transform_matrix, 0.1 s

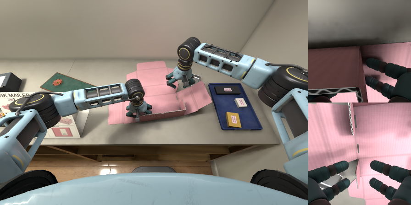R 542 -130 97, 3 1 -100, -7 100 1, 34, tips 19 -25 109, 19 25 109, -19 25 110, -19 -25 110. L 422 77 -5, 0 0 -100, -6 100 0, 19, tips 19 18 109, 19 -18 109, -19 -18 109, -19 18 109. Base. Head 0 58. Camera 121 -1 605, 53 0 -85, 0 -100 0
right matrix: -0.997 -0.067 0.027 0.542 -0.066 0.998 0.009 -0.130 -0.028 0.008 -1.000 0.097; gripper: 0.034; thumb: 0.019 -0.025 0.109; index: 0.019 0.025 0.109; middle: -0.019 0.025 0.110; ring: -0.019 -0.025 0.110
left matrix: -0.998 -0.065 -0.004 0.422 -0.065 0.998 0.005 0.077 0.004 0.005 -1.000 -0.005; gripper: 0.019; thumb: 0.019 0.018 0.109; index: 0.019 -0.018 0.109; middle: -0.019 -0.018 0.109; ring: -0.019 0.018 0.109
base: 0.000 0.000 0.000
head: -0.001 1.011

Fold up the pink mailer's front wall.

right matrix: -0.978 -0.068 0.199 0.608 -0.065 0.998 0.018 -0.136 -0.200 0.005 -0.980 0.087; middle: -0.019 0.026 0.110; ring: -0.019 -0.025 0.109
left matrix: -0.998 -0.066 0.005 0.420 -0.066 0.998 0.003 0.078 -0.005 0.002 -1.000 -0.017; gripper: 0.023; thumb: 0.018 0.021 0.112; index: 0.019 -0.019 0.110; middle: -0.019 -0.018 0.110; ring: -0.019 0.018 0.110
